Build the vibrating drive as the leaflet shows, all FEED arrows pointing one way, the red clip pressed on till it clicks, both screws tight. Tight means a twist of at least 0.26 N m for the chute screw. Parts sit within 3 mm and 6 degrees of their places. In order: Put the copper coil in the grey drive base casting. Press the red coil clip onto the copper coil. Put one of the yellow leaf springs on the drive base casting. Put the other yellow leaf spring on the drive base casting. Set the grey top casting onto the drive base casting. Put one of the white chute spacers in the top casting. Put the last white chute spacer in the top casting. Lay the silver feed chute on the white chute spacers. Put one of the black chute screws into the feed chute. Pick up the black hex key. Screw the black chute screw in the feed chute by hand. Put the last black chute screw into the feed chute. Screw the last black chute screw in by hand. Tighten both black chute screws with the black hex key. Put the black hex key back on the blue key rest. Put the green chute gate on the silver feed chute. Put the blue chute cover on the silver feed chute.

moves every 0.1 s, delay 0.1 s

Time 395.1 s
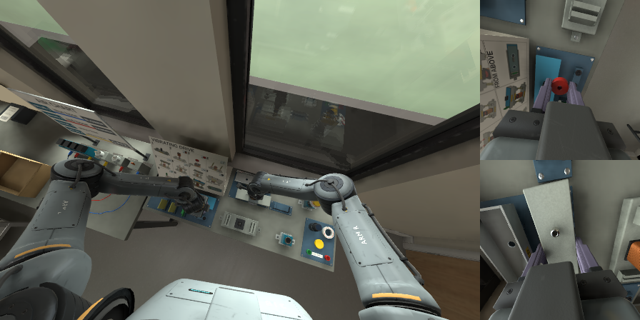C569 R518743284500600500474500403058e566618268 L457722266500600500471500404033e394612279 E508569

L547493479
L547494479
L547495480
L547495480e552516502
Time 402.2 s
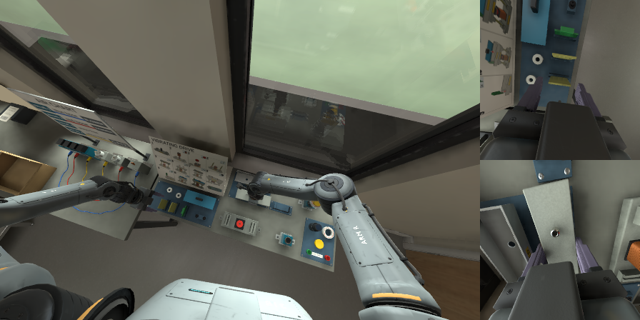C569 R518743284500600500474500403058e566618268 L393720274526596491469500405066e356587248 E508569

hold
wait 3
L501511499500499500500
L501521498500498500500
L501525498
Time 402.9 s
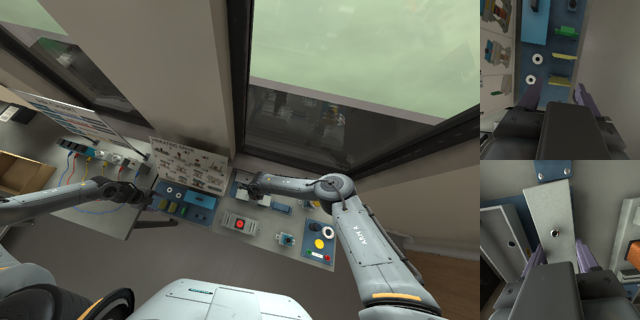C569 R518743284500600500474500403058e566618268 L393723273526596492470500405066e358590250 E508569

L500522500
L500513500
L500504500500500500500
hold
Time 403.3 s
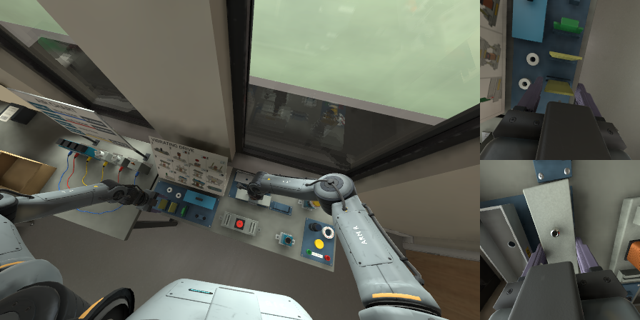C569 R518743284500600500474500403058e566618268 L393731273526596492470500405066e360594252 E508569

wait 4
L500500500500500500460
L500500500500500500460
L500500500500500500460
hold
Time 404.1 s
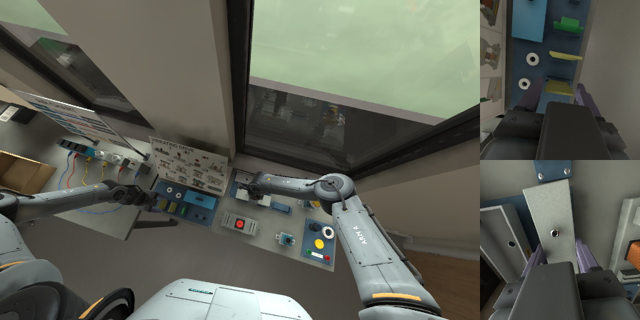C569 R518743284500600500474500403058e566618268 L393731273527596492470500405055e360594252 E508569

L500500500500500500460
L500500500500500500490
L500500500500500500490
L500500501500500500490
hold
hold
L500500500
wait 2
L500490500
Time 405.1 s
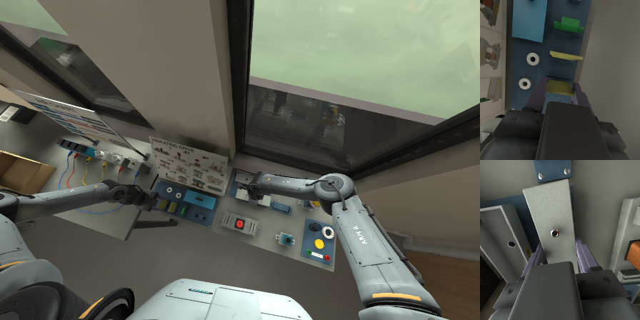C569 R518743284500600500474500403058e566618268 L393731273527596492470500405049e361594253 E508569

L500479500
L503467499
L509459498
L518457496
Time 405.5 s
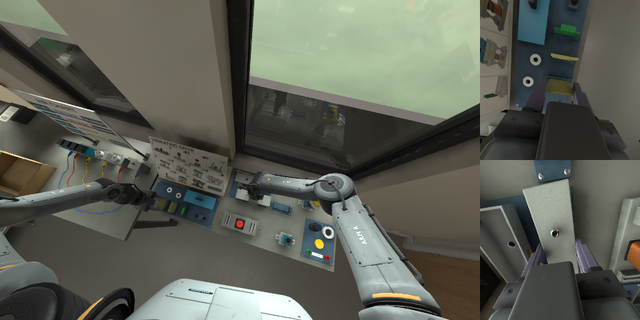C569 R518743284500600500474500403058e566618268 L394720273526596492470500404049e355586246 E508569

L529459493
L539466490
L545473489499500501500
L548480489499500503500e505502515
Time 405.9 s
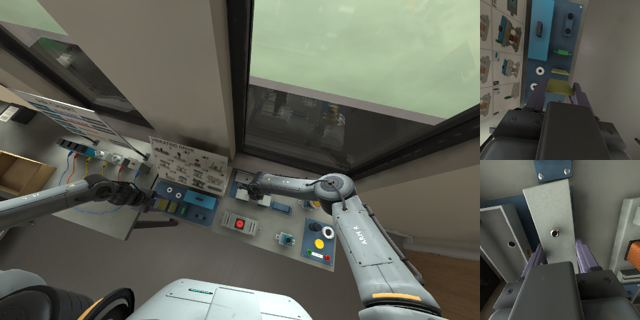C569 R518743284500600500474500403058e566618268 L408703269526596492470500404049e353581241 E508569

L550485489500500505500e510507526
L551489488500499505500e516511535
L551493487500499504500e522517539
L551495488500500504500e530520545
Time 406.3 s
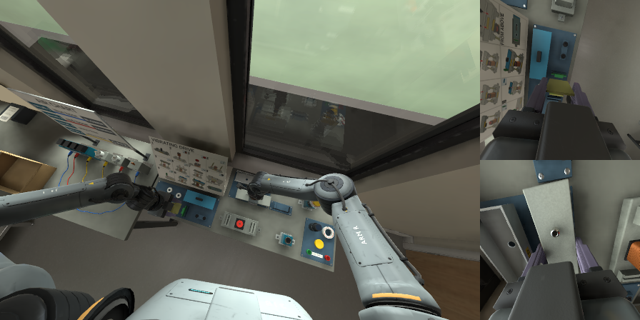C569 R518743284500600500474500403058e566618268 L430697264519598492471498404049e360586255 E508569

L552497487499500504500e539522550
L552498487500500504500
L552500487500500504500
L552501488500500503500
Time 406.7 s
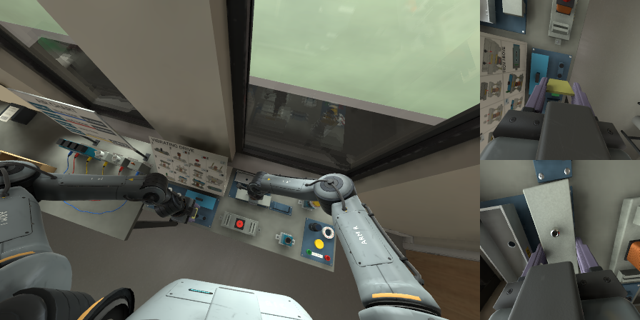C569 R518743284500600500474500403058e566618268 L453696258513599492471496404049e380597277 E508569

L551502488500500503500e568522536
L551503487500500504500e574520531
L552504488500499504500e575519522
L552505487499499505500e574518513
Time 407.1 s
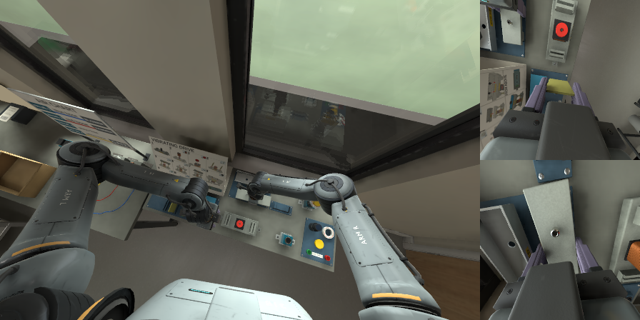C569 R518743284500600500474500403058e566618268 L476697253508599492472495404049e411606290 E508569

L552506487499500505500e577508509
L551509487500500505500e577501504
L549512488501500505500e567509493
L549515488500500503500e555517484
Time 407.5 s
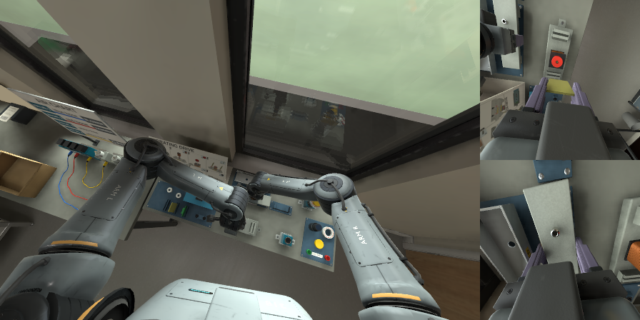C569 R518743284500600500474500403058e566618268 L499701247500600492473492404049e444610290 E508569

L548519488500500502500
L542527490
L534533492
L520531496
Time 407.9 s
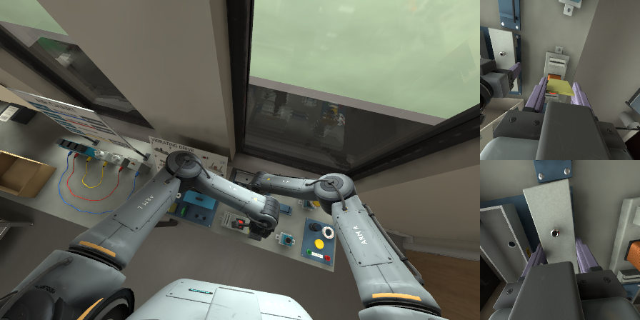C569 R518742284501600500474500403058e566618268 L519711242497600492473491404049e463617280 E508569

L508525499
L501514500
L499505500
hold
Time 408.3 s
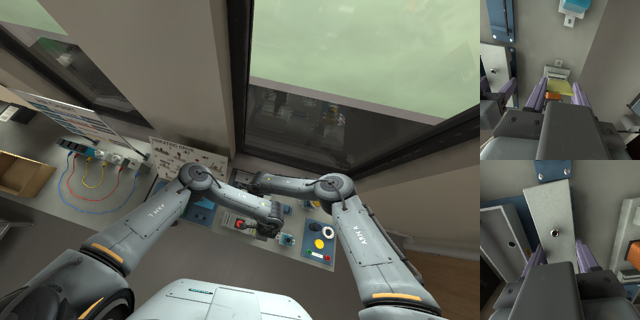C569 R518742284500600500474500403058e566618268 L522720241497600492473491404049e464620277 E508569

hold
hold
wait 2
L500504501
L499507502
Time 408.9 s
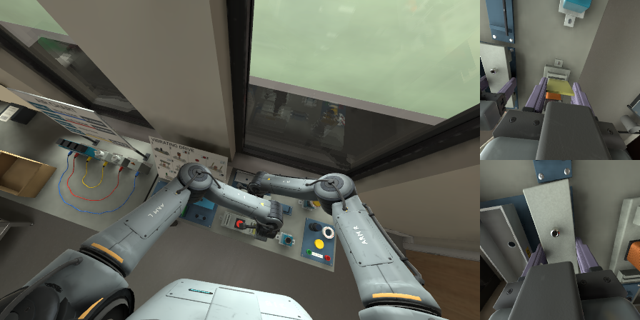C569 R518742284500600500474500403058e566618268 L522720241498600492473492404049e464621277 E508569

L499507501
L500505500
L500504500
L500504500
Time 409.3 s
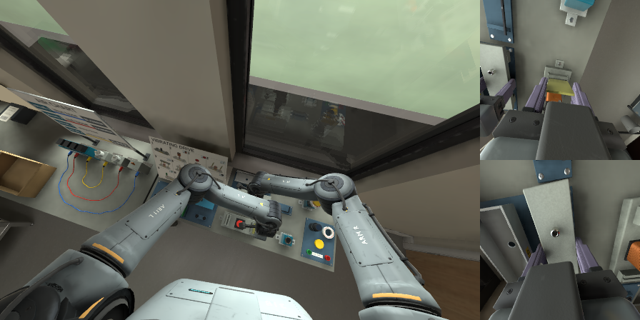C569 R518742284500600500474500403058e566618268 L522723242497600492473491404049e464622276 E508569

L499503501
L500502502
hold
L500501501501500500500
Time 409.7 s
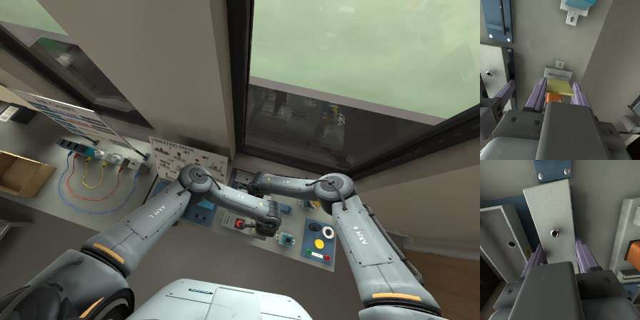C569 R518742284500600500474500403058e566618268 L522724242497600492473491404049e464622276 E508569

L499501500503501499500
L499501499504501499500
L499500499503501499500
L500500499503501499500
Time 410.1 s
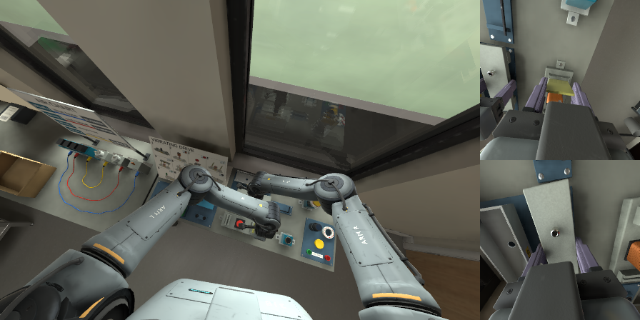C569 R518742284500600500474500403058e566618268 L522725242498600496472495404049e464622276 E508569

L499501499503501499500
L499502499503501499500
L499503500
L499504501
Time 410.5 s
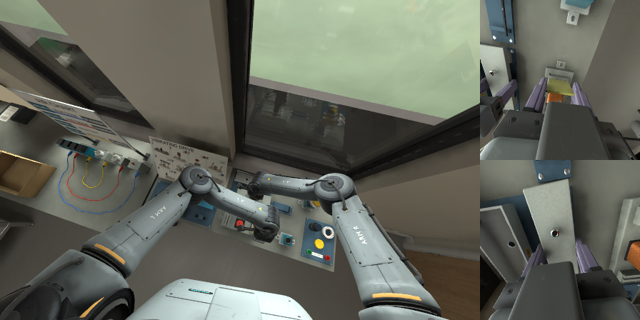C569 R518742284500600500474500403058e566618268 L521725241500600500471500404049e464623276 E508569

hold
hold
hold
L500502501
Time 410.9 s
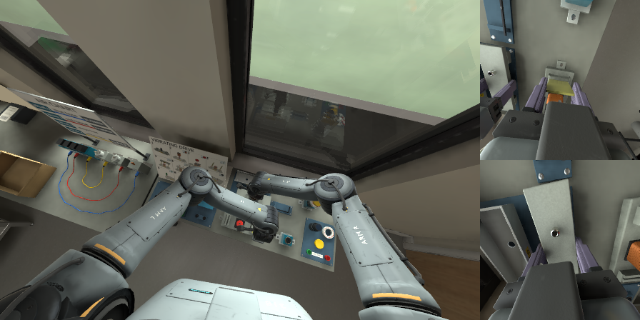C569 R518742284500600500474500403058e566618268 L521726241500600499471499404049e464623275 E508569

L499504501
L499505501
L499505501
L499503501
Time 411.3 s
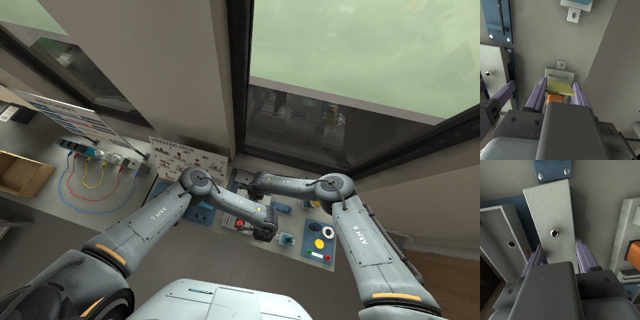C569 R518742284500600500474500403058e566618268 L521728241500600499471499404049e464624275 E508569

Le502498500
hold
hold
L499502501500500500517
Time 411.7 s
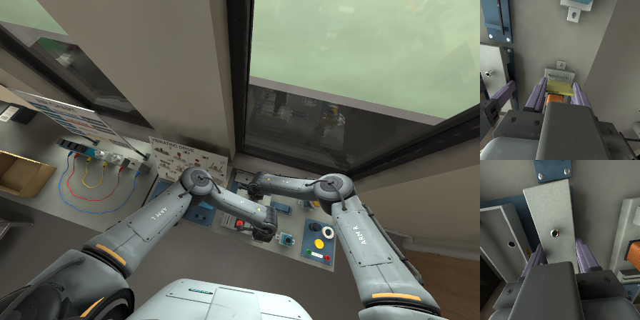C569 R518743284500600500474500403058e566618268 L521728241500600499471499404049e464623275 E508569

hold
hold
hold
hold
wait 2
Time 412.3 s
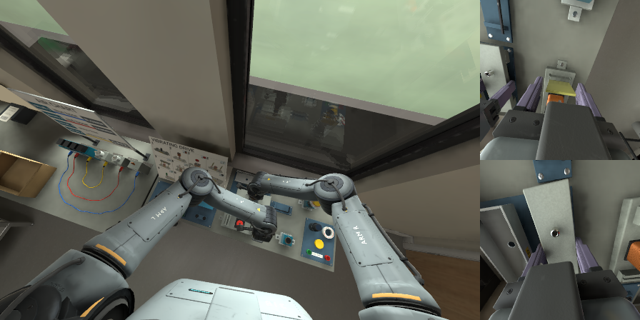C569 R518743284500600500474500403058e566618268 L520729242500600500471500404066e464623275 E508569

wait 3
L500499500
L500490500
L499480501
L493475502
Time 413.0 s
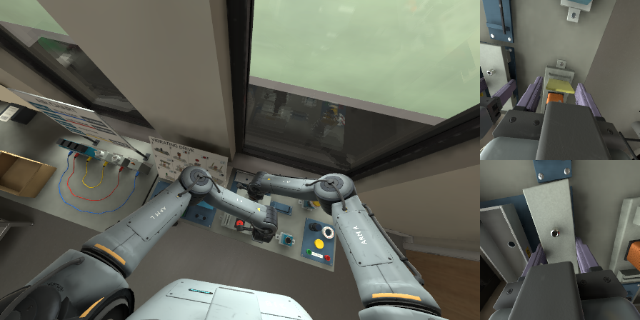C569 R518743284500600500474500403058e566618268 L520724242500600500471500404066e463622277 E508569

L483475504
L467480508
L454487511500500499500e458488522
L448492513499500497500e446487521
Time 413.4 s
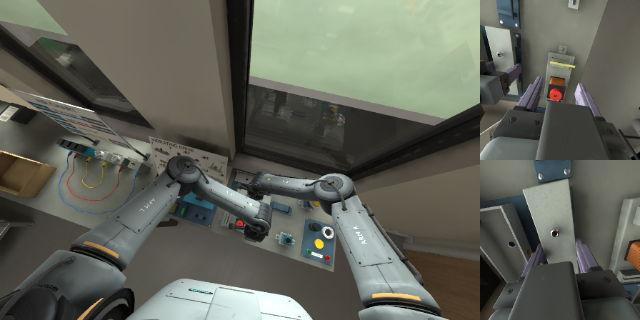C569 R518743284500600500474500403058e566618268 L507715245501600500471500404066e451617285 E508569

L448495513498500495500e436486516
L447497513498500495500e432485510
L447498512498500495500e431483504
L448499512499500495500e431481498
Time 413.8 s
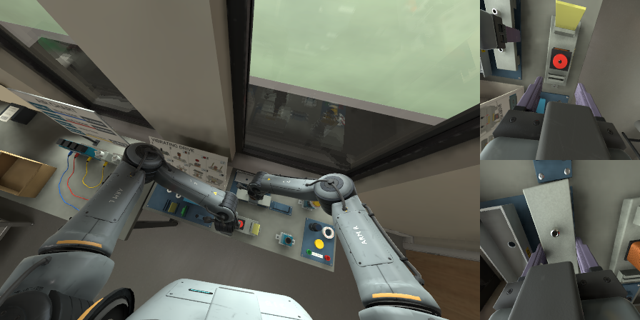C569 R518743284500600500474500403058e566618268 L484713251508600497471500404066e421610290 E508569

L448500512499500496500e427485486
L448500512498501496500e424488474
L447501512498501496500e425488464
L447501513499500496500e434483462
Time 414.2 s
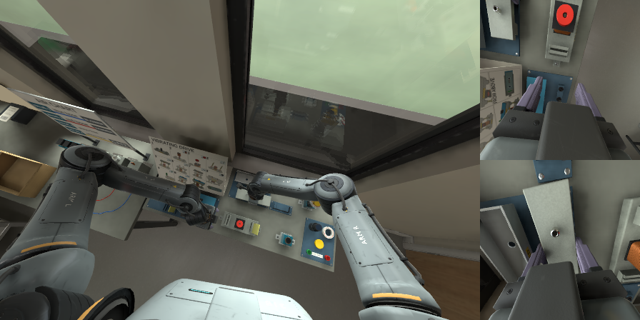C569 R518743284500600500474500403058e566618268 L461713256514599495470499405066e389604280 E508569

L448501513499500496500e442481459
L448502513499500495500e450481457
L447503512499500495500
L448503513499501495500
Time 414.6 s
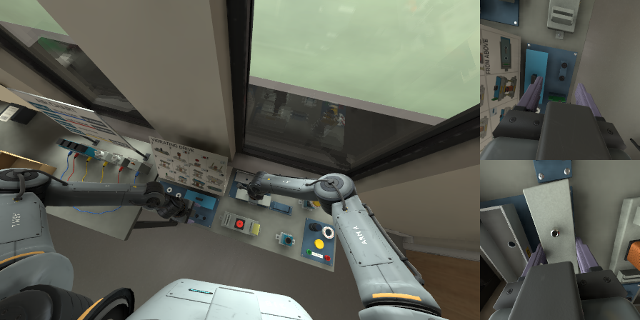C569 R518742284500600500474500403058e566618268 L437714262521598493470500405066e367595262 E508569

L448503514499501495500
L448505513499500496500
L450508512
L460511509
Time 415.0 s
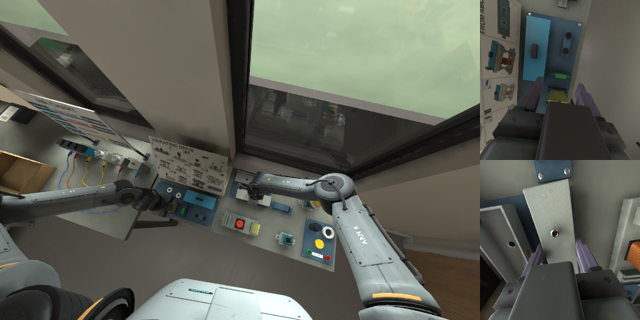C569 R518742284500600500474500403058e566618268 L414716268526596492469500405066e358588251 E508569

L473512507
L487508504500500500500
hold
L500501499
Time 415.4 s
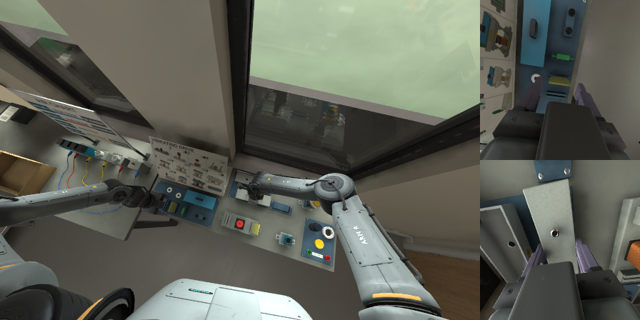C569 R518742284500600500474500403058e566618268 L407720270527596492469500405066e358588250 E508569

hold
L500500500
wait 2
L501511499500499500500
L501521498499498500500
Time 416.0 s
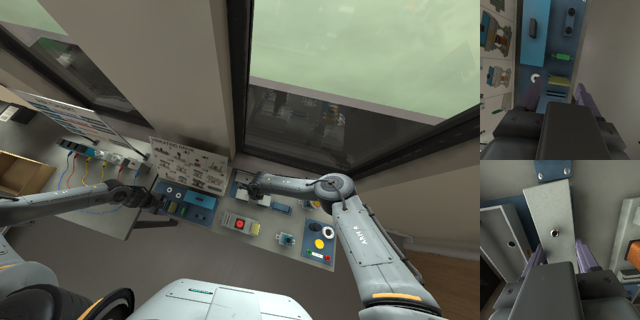C569 R518742284500600500474500403058e566618268 L407720270526596492470500405066e359590251 E508569

L502525498
L500522500
L500514500
hold
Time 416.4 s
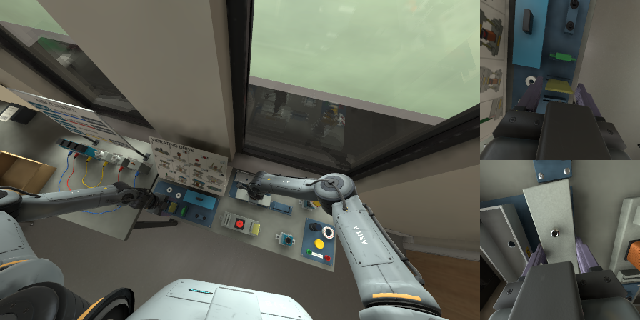C569 R518742284500600500474500403058e566618268 L407730269527596491471499404066e362596255 E508569

hold
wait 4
L500500500500500500460
L500500500500500500460
L500500500500500500460
